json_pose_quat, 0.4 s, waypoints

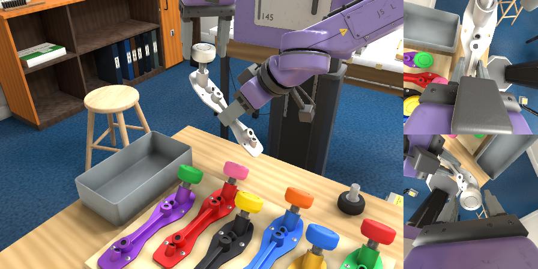R 468 -48 256, -1 -10 -100, 74 -67 6, 60. L 473 17 133, -5 -67 -74, -100 7 0, 30. Camera 1038 318 493, -70 -47 -54, -54 84 -3
{"right": {"position": [0.468, -0.048, 0.256], "rotation": [0.044, 0.914, 0.403, -0.023], "gripper": 0.060}, "left": {"position": [0.473, 0.017, 0.133], "rotation": [0.262, 0.638, -0.682, 0.244], "gripper": 0.030}}

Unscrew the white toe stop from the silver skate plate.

{"right": {"position": [0.468, -0.048, 0.255], "rotation": [0.047, 0.993, -0.104, -0.001]}, "left": {"position": [0.473, 0.017, 0.134], "rotation": [0.263, 0.637, -0.681, 0.246], "gripper": 0.000}}
